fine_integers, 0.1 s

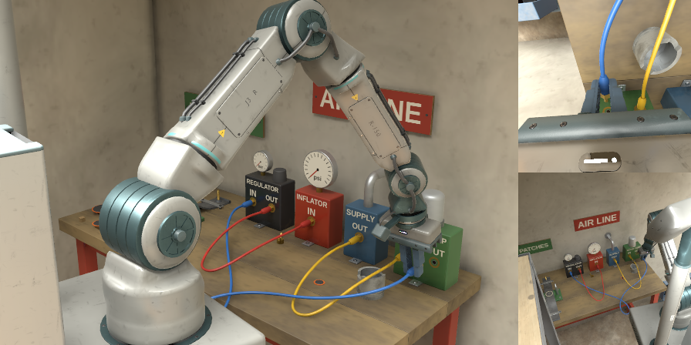R 626 -37 81, 26 4 -96, -15 99 0, 13. Camera -328 -741 660, 59 75 -31, 78 -62 0
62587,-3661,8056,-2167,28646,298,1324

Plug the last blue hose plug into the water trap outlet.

65559,-3180,6847,-2162,28576,236,15
